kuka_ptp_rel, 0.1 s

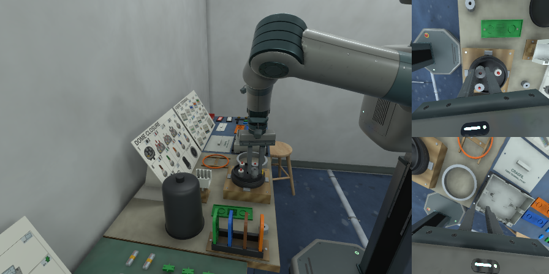R joints 89 59 -94 122 -93 86 44, 505 -303 168, 0 0 -100, 34 -94 0, 30. L joints 109 12 -129 112 -84 52 11, 509 36 112, 0 0 -100, 99 17 0, 29. Torso joints 743. Base. Camera 522 797 601, 21 -89 -41, -98 -21 -4

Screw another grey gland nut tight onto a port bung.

L: PTP_REL {A1 -0.11, A2 -0.09, A3 0.03, A4 -0.23, A5 0.06, A6 0.03, A7 -0.12}
L: GRIP(18.0)
